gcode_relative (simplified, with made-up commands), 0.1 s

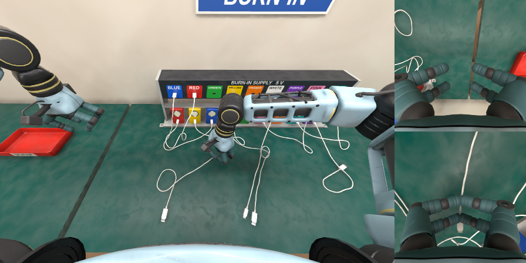R 385 -73 66, -8 8 -99, 75 66 -1, 0, tips 19 -4 107, 19 5 108, -19 5 109, -19 -6 109. L 400 346 211, 0 0 -100, -1 100 0, 34, tips 19 25 110, 19 -25 109, -19 -25 109, -19 25 110. Base. Head 0 50. Camera 130 1 519, 64 0 -77, 0 -100 0

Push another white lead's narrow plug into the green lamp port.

T1 G91 G1 X11.3 Y-19.1 Z0.8 A-0.2 B0.3 C5.5 S0.0
T2 G91 G1 X0.0 Y-0.3 Z0.1 A0.0 B0.0 C0.0 S33.8
